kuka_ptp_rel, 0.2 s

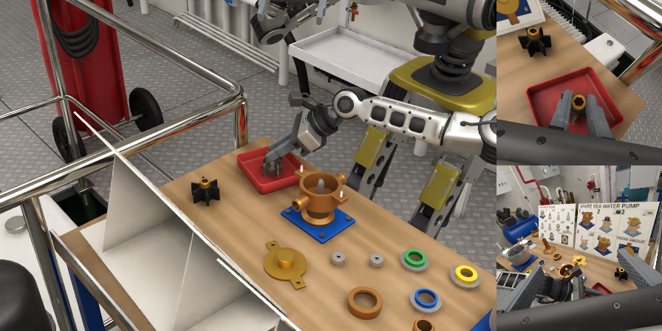R joints 40 36 -16 142 -128 78 24, 423 -97 339, 73 61 -29, 64 -77 -1, 110. L joints 58 26 -79 99 -139 47 28, 502 -49 60, 48 -57 -67, -77 -64 -1, 22. Torso joints 391. Base. Camera 1190 721 777, -50 -63 -59, -78 63 -1

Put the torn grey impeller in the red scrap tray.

L: PTP_REL {A1 -0.52, A2 -0.13, A3 -0.14, A4 -0.53, A5 -0.44, A6 -0.57, A7 -0.14}
L: GRIP(17.8)
